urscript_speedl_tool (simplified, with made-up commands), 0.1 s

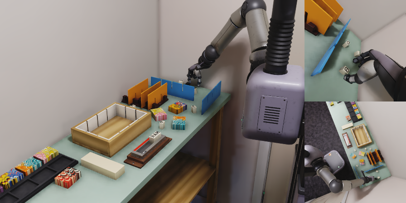R 191 677 1593, 0 100 0, -60 0 80, 31, tips 13 10 104, 13 69 106, 5 37 61, -9 34 55. Base. Camera 734, -1 44 90, 100 1 0

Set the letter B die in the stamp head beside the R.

speedl(in_tool([-0.005, -0.002, -0.003, 0.00, 0.00, 0.98]), a=5)
rq_move(157)
set_thumb([0.000, 0.000, 0.000])
set_index([0.000, 0.000, 0.000])
set_middle([0.000, -0.002, 0.009])
set_ring([0.000, 0.000, 0.000])
set_base([0.000, 0.000, 0.00])
